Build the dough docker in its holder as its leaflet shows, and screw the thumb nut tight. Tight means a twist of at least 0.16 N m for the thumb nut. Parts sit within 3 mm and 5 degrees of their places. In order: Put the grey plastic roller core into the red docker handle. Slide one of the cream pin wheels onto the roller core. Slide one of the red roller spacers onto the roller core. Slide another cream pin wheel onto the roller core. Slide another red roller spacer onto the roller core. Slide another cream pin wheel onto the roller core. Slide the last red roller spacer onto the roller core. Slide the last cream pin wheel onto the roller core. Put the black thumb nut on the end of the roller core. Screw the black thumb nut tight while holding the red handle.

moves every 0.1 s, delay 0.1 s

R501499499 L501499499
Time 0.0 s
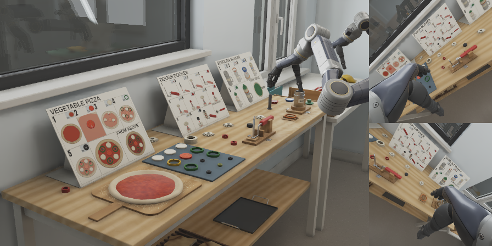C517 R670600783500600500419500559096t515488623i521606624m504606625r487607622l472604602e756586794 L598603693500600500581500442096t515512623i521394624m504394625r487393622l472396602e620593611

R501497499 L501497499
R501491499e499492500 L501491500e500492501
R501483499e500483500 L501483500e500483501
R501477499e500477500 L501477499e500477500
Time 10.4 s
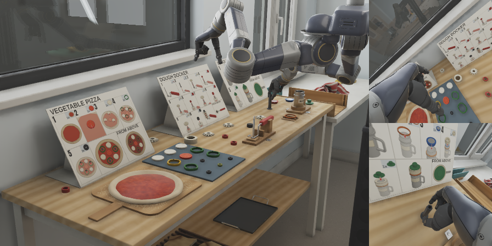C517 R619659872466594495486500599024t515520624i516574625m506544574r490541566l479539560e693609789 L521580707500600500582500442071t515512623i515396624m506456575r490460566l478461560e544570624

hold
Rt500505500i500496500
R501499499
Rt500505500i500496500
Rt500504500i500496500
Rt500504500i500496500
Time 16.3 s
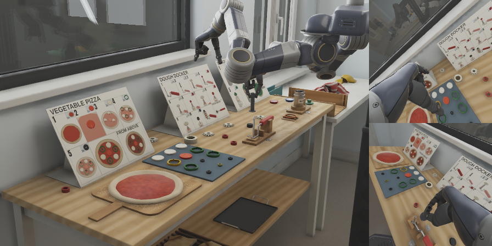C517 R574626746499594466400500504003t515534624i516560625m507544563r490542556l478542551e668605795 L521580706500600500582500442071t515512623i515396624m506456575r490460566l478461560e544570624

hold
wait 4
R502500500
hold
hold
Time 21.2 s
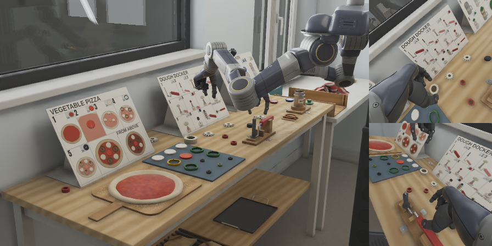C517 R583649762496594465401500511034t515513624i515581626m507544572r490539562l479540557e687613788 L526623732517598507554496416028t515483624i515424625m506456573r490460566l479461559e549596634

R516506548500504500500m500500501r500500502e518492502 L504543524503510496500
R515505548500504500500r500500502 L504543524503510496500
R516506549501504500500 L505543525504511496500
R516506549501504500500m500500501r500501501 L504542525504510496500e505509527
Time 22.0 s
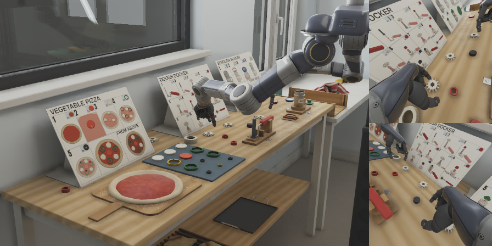C517 R597655806492594466403500524035t515512624i515581626m507543574r490540566l479539559e699607789 L530660754532594507525499403035t515488624i515419625m506456574r490460566l479461560e555606655

R514509544501504500500e494494508 L501508505
R513513539500504500500e491497506 L500501501
R509516524e491501502
R504516511501501500500
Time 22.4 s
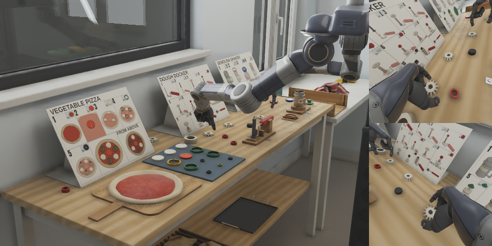C517 R603660825490594466404500530035t515512624i515581626m507543574r490540566l479539559e697605791 L530664757534594507522499402035t515488624i515419625m506456574r490460566l479461560e556606661

R501510503
R501503499
hold
hold
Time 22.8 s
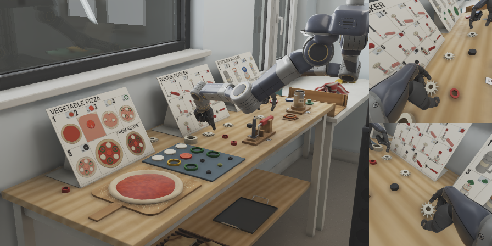C517 R604664827490594467405500530035t515512624i515581626m507543574r490540566l479539559e695607791 L530664757534594507522500403035t515488624i515419625m506456574r490460566l479461560e556606661

hold
hold
R499499498 L501499498
R499498498 L502498497
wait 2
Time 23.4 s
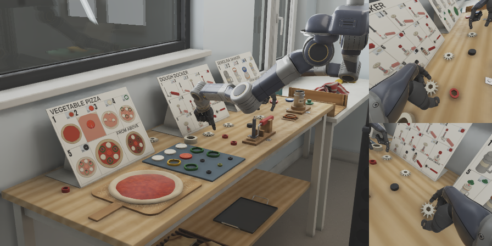C517 R603664826490594467405500530035t515512624i515581626m507543574r490540566l479539559e695607791 L530664756534594507522500403035t515488624i515419625m506456574r490460566l479461560e556607660

hold
L496508504
L491516509501501500500
L492518509
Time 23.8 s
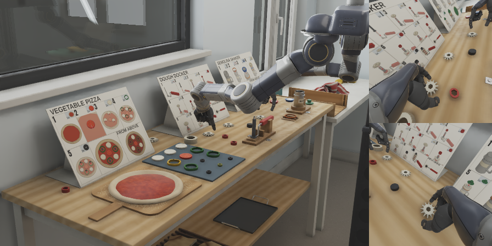C517 R603663826490594467405500530035t515512624i515581626m507543574r490540566l479539559e695607791 L530665757534594507522500403035t515488624i515419625m506456574r490460566l479461560e556606662

L494515506
L497513503
L500511500
L501506498
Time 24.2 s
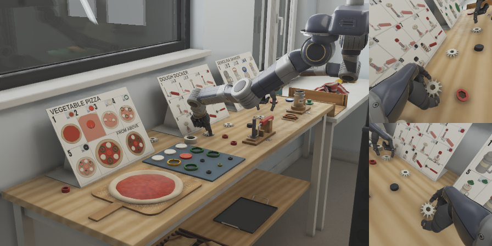C517 R603664827490594467405500530035t515512624i515581626m507543574r490540566l479539559e695606791 L527672760534594508521500402035t515488624i515419625m506456574r490460566l479461560e558605671

hold
hold
L500500499
L500501499
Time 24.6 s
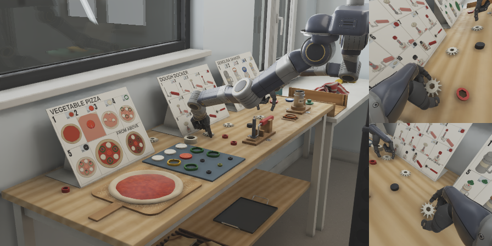C517 R603664826490594467405500530035t515512624i515581626m507543574r490540566l479539559e695607791 L527674760534594508521500402035t515488624i515419625m506456574r490460566l479461560e558605672

L501501498
Lt500499500
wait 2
Lt499491500i500509500
Lt499488500i500512500
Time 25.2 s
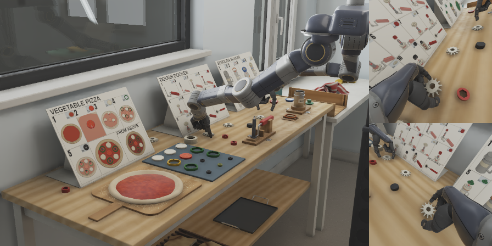C517 R603664826490594467405500530035t515512624i515581626m507543574r490540566l479539559e695607791 L526674760534594508521500402034t516488624i515421625m506456574r490460566l479461560e558605673

Lt499488500i500512500
Lt499489500
Lt499489500
Li500507500
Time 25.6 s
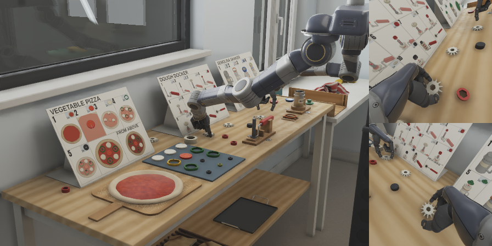C517 R603663826490594467405500530035t515512624i515581626m507543574r490540566l479539559e695606791 L527674760534594508522500402024t516481625i515428626m506456574r490460566l479461560e558605673

Lt499492499i500508499
Lt499491499
Li501509498l500500499
Lt500487497i502512497m500500497r500500497l500500497
hold
Lm500500497r500500497l501500497
Li501511498m500500497r500500497l501499498
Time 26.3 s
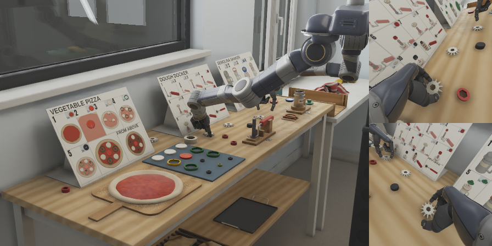C517 R603664826490594467405500530035t515512624i515581626m507543574r490540566l479539559e695607791 L526674761534594508522500402021t516480625i515430626m506456571r490460563l478461557e558605673

hold
Lm500500497r500500497l500500498
L501497498
L501490498m500500497r500499497l500500498
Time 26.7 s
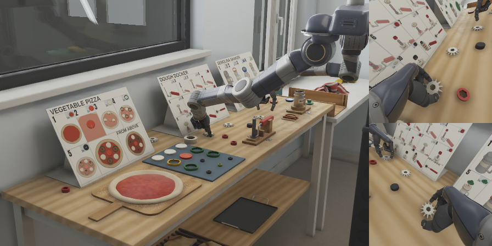C517 R603663826490594467405500530035t515512624i515581626m507543574r490540566l479539559e695606791 L527674761534594508522500402021t516479625i515430626m506456568r490460560l479460555e558605673

L504481496
L510472493
L518470488t501490498i502509498m500499499r500499499l500499499e493503469
L525472483t501489498i502510498
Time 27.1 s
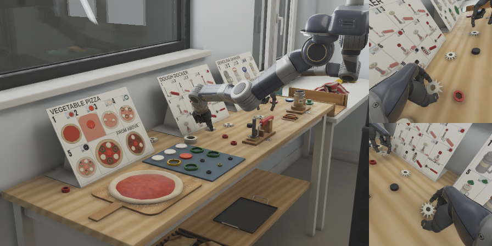C517 R603664826490594467405500530035t515512624i515581626m507543574r490540566l479539559e695607791 L529665759533594508522500402020t515478624i514430626m506456566r490459558l479460553e557606666

L530476480
L533477479500499499500i501510498
L534477479
L534478478e507506473
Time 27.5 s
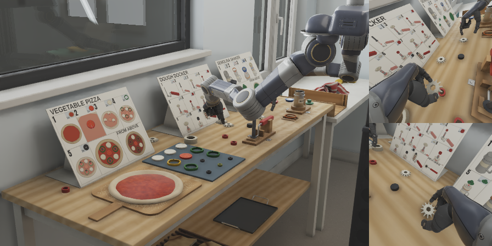C517 R603663826490594467405500530035t515512624i515581626m507543574r490540566l479539559e695607791 L544653749533594509523501403020t515478624i515430626m506455565r490458558l478459552e558611646

L533479479e507504475
L532479479e508505479
L528482482e508505484
L522486486500500500500e506503488
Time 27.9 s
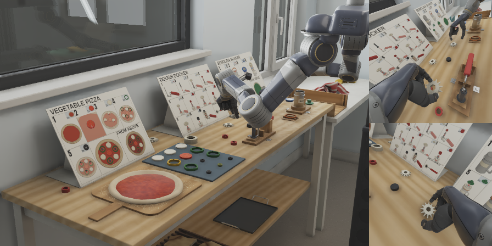C517 R603663826490594467405500530035t515512624i515581626m507543574r490540566l479539559e695607791 L557644741533594509523501403020t515478624i515430626m506455565r490458558l478459552e562613636

L516490490
L511493492
L508495494t502491499i501509499
L506496496t501493499i500507499m500500501r500500501l501500501
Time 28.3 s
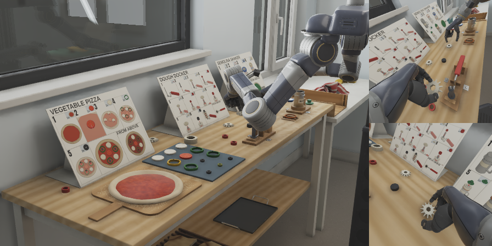C517 R603664826490594467405500530035t515512624i515581626m507543574r490540566l479539559e695607791 L563641738533594509523501403020t515478624i515430626m506455565r490458558l478459552e564614633

L504497497m500501502r500500502
L503497497l500501502
L502498497500500499500m500500502
hold
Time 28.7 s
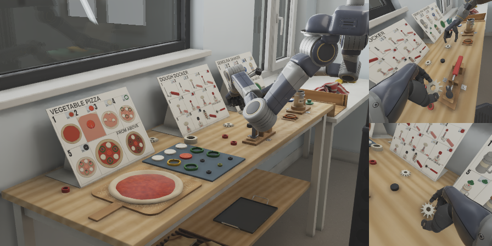C517 R603664826490594467405500530035t515512624i515581626m507543574r490540566l479539559e695607791 L564640737533594509523501403020t516478625i514430626m507456567r490458559l478460554e564615633

L501500499
hold
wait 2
L511499500500502502500
L522500501500503503500
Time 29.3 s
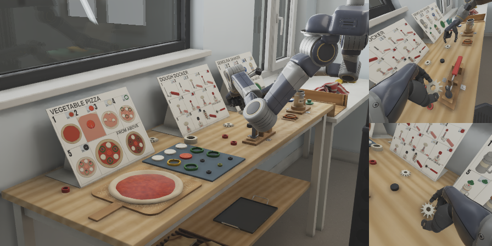C517 R603664826490594467405500530035t515512624i515581626m507543574r490540566l479539559e695607791 L564640737534594509523500403020t516478625i514430626m507456567r490458560l478460554e564615633

L526501502500504503500
L524503502500504503500
L515508501
L505513500
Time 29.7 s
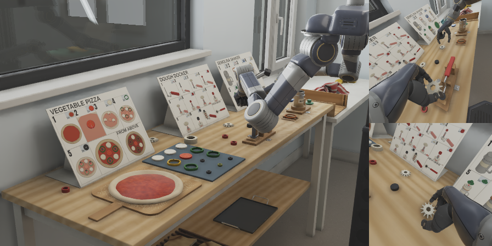C517 R603663826490594467405500530035t515512624i515581626m507543574r490540566l479539559e695607791 L574641738530595507518501402020t516478625i514430626m507456567r490458560l478460554e566616634

L500513498
L500510498
L500508499e501500498
L501506499
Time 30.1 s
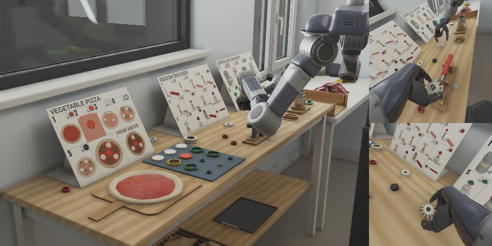C517 R603664826490594467405500530035t515512624i515581626m507543574r490540566l479539559e695607791 L575646738530595507518501402020t516478625i514430626m507456567r490458560l478460554e569619633

L500503499
hold
hold
hold
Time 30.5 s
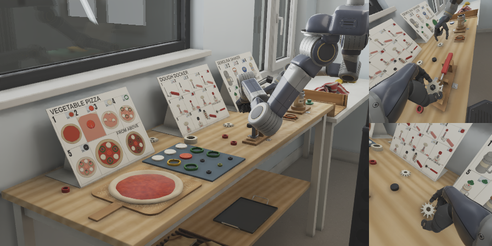C517 R603664826490594467405500530035t515512624i515581626m507543574r490540566l479539559e695606791 L575648738530595506518501402020t516478625i514430626m507456567r490458560l478460554e569619633

hold
L501509498
L501520499
L500526499
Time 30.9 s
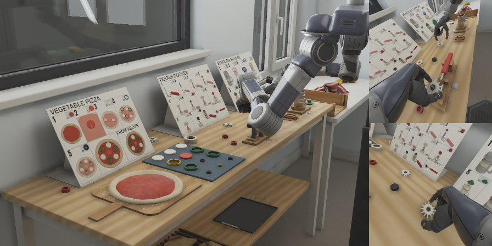C517 R603664826490594467405500530035t515512624i515581626m507543574r490540566l479539559e695606791 L575650738530595507518501402020t516478625i514430626m507456567r490458560l478460554e570619633

L500527499
L501526499
L501523498
L500517498e503502499
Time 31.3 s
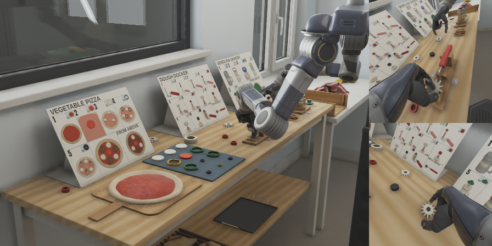C517 R603664826490594467405500530035t515512624i515581626m507543574r490540566l479539559e695606791 L575662738530595507518501402020t516478625i514430626m507456567r490458560l478460554e575622632

L500510499
L500505499t499493499i502508498r500500501
hold
hold
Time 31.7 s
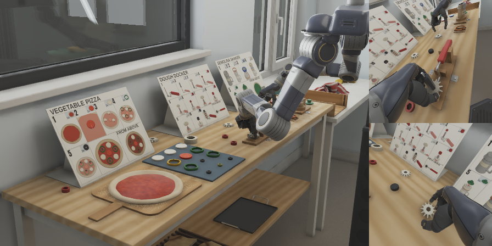C517 R603663826490594467405500530035t515512624i515581626m507543574r490540566l479539559e695606791 L575667738530595507518501402020t516478625i514430626m507456567r490458560l478460554e576623632

hold
Lt499494499i500506499
Lt500498500i500502500
L500500498t500501500i500499500
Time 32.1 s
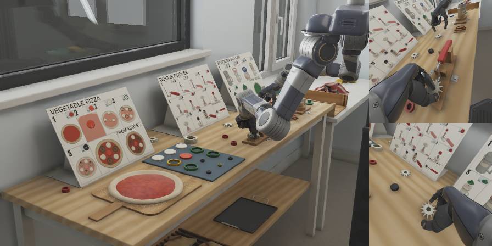C517 R603664826490594467405500530035t515512624i515581626m507543574r490540566l479539559e695606791 L575667738530595507518501402020t516478625i515430626m507456568r490458560l478460554e576623632

Lt500502500i500498500
Lt500504500i500497500
Lt500505500i500496500
Lt499513500i500486500m500500503r500500502l500500502
Lt499517499i500481499m500501505
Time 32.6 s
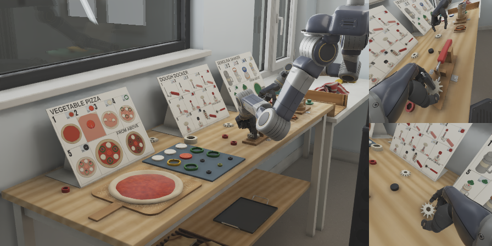C517 R603664826490594467405500530035t515512624i515581626m507543574r490540566l479539559e695606791 L575667738530595507518501402027t516483625i515426626m507456568r490458560l478460555e576623632

Lt499511499i500487499
Lt500503500i500497500m500500503r500500502l500500502
hold
Lt500498500m500500501r500500502
L500498499i500501500m500500501l501500501
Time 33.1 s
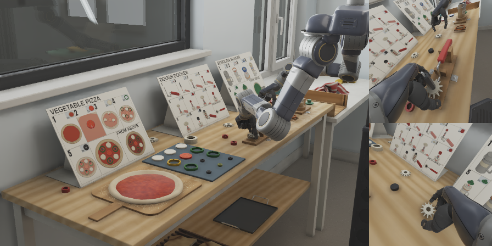C517 R603664826490594467405500530035t515512624i515581626m507543574r490540566l479539559e695606791 L575667738530595507518501402046t515495625i515412626m507456573r490458564l478460558e576623632

L499491498r500501501
L495484496500499500500
L483486489500497499500r500501501l500501501
L471493482500495498500
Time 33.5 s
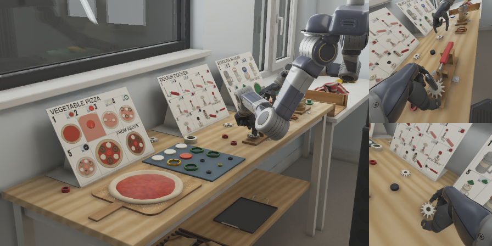C517 R603664826490594467405500530035t515512624i515581626m507543574r490540566l479539559e695606791 L573663737530595507519501402044t515494624i515413626m507456574r490459565l479460559e575622631

L465501479500494498500
L466506479500494498500e499496488
L474506484500495499500e498496491
L483504489500497499500
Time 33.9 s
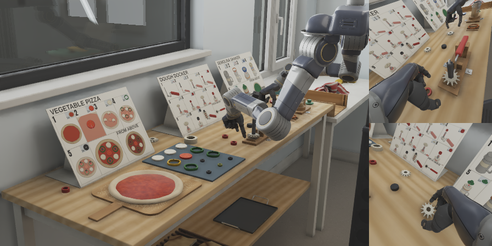C517 R603664826490594467405500530035t515512624i515581626m507543574r490540566l479539559e695607791 L558663729532594510528500404044t515494624i515413626m507456574r490460566l478461559e575621626

L492502494
hold
hold
hold
hold
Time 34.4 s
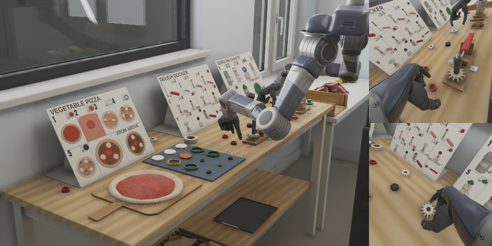C517 R603664826490594467405500530035t515512624i515581626m507543574r490540566l479539559e695607791 L555664727533594510529500404044t515494624i515413626m507456574r490460566l478461559e575620625

L497508503t500491500i500508500
L494516507t500488500i500511500
L495518507t500489500i500511500
L497515505t500497500i500503500
